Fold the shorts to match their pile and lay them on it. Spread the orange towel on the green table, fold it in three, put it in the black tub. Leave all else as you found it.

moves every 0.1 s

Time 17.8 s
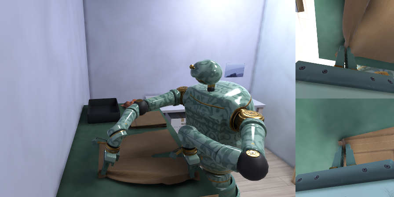C517 R444663465466594494483500599008e487603536 L549657455514599502484500599004e580599393

R499489505 L498476509
R499489505 L497476510501500500490
R498490505 L497476510
R499490504 L497477511
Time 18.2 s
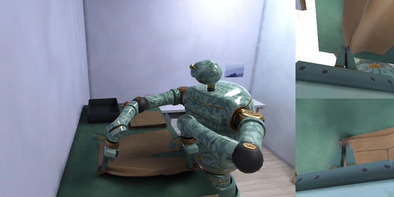C517 R443658467466594494483500599008e486600538 L547646459514599503484499599004e576593395

R499491505 L496478512
R498491506 L496478514
R498491506 L495478515
R498491505 L495478516
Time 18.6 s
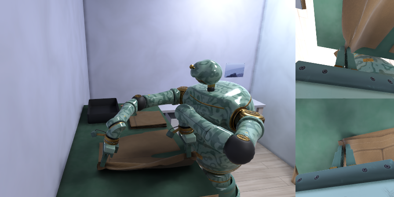C517 R442654469466594494483500599008e485598541 L545637465514599503484499599004e570588399

R498492506 L495479516
R498492506 L495480517
R498492506 L495480518
R498493506 L495482517e485491515
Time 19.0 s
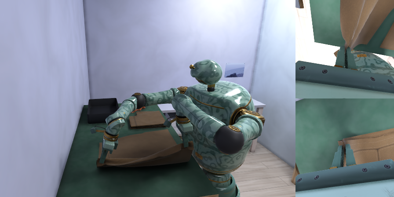C517 R441651472466594494483500599008e483596543 L543627472514599503484499599004e563582405

R498494505 L495485515500500500500e487494513
R499496503 L497490510
R500497502 L499494506
R500499501 L500497503500500500500
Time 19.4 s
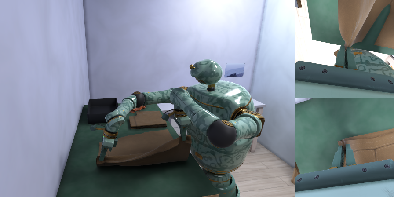C517 R441649473466594494483500599008e483595545 L541623477514599503484499599004e559580409

hold
hold
hold
hold
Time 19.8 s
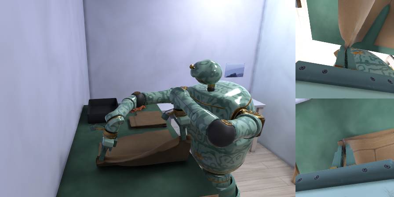C517 R440649473466594494483500599008e483595545 L541623477514599503484499599004e559580409

hold
B499498500
B496492500
B492482500
B488472500
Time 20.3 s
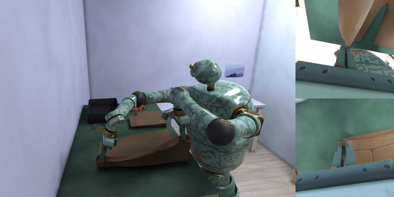C517 R440649477466594495483499599008e483595549 L541623481514599503484499599004e559580413

B485464500
B482459500
B480455500
B480453500
